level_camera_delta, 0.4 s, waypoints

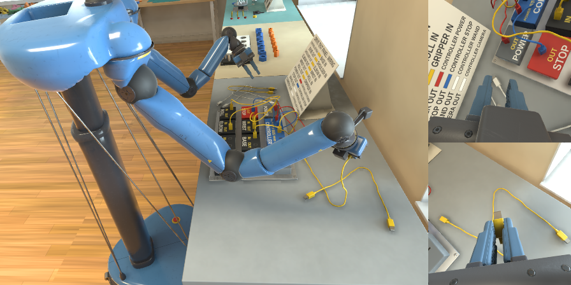R 363 608 712, 45 77 46, 71 0 -71, 15. L 141 627 1360, 50 76 -41, -86 48 -18, 25. Base. Camera 807, -6 60 80, 100 9 0

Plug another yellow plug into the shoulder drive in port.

R490537377500557500485 L500500500 B500500500
